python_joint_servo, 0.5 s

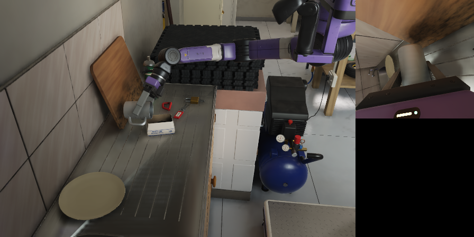R joints 52 71 -83 88 -85 54 -144, 967 48 889, 37 64 -67, -2 -72 -69, 70. Torso joints 348. Camera 651 1093 1550, 13 -83 -54, -99 -14 -2
arm.servo_j([0.915, 1.243, -1.456, 1.527, -1.492, 0.935, -2.508])
arm.gripper.move(0.070)
torso.move(0.348)

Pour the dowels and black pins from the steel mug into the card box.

arm.servo_j([1.016, 1.164, -1.488, 1.675, -1.646, 0.774, -2.552])
arm.gripper.move(0.060)
